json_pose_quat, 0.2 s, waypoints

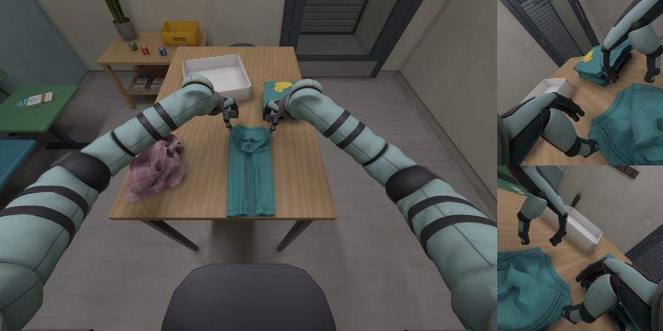R 611 -66 864, 0 17 -98, 97 25 4, 44, tips 12 11 104, 18 68 105, 3 67 105. L 622 54 866, 0 -17 -99, -97 25 -4, 44, tips 13 -11 104, 18 -67 105, 3 -68 105. Base. Head 0 48. Camera 157 0 1317, 54 0 -84, 0 -100 0
{"right": {"position": [0.611, -0.066, 0.864], "rotation": [0.053, -0.608, -0.789, -0.069], "gripper": 0.044, "thumb": [0.012, 0.011, 0.104], "index": [0.018, 0.068, 0.105], "middle": [0.003, 0.067, 0.105]}, "left": {"position": [0.622, 0.054, 0.866], "rotation": [0.053, 0.607, -0.790, 0.065], "gripper": 0.044, "thumb": [0.013, -0.011, 0.104], "index": [0.018, -0.067, 0.105], "middle": [0.003, -0.068, 0.105]}, "base": [0.000, 0.000, 0.000], "head": [0.001, 0.836]}

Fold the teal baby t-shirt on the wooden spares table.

{"right": {"position": [0.611, -0.064, 0.849], "rotation": [0.052, -0.607, -0.790, -0.070], "middle": [0.003, 0.068, 0.105]}, "left": {"position": [0.622, 0.052, 0.851], "rotation": [0.051, 0.607, -0.790, 0.067], "index": [0.018, -0.068, 0.105]}}
